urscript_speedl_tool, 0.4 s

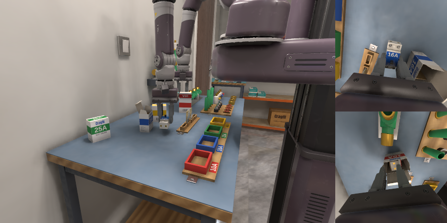R 82 170 933, 0 100 -4, 99 0 -13, 30. L -7 218 646, 1 100 -2, -98 1 19, 31. Base. Camera 1121, 0 28 96, 100 0 0

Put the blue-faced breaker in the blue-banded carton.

speedl(in_tool([-0.031, -0.012, -0.103, 0.02, -0.14, 0.33]), a=5) # right
rq_move(173) # right
speedl(in_tool([-0.022, 0.006, -0.080, 0.34, 0.07, -1.16]), a=5) # left
rq_move(185) # left
set_base([0.000, 0.000, 0.000])
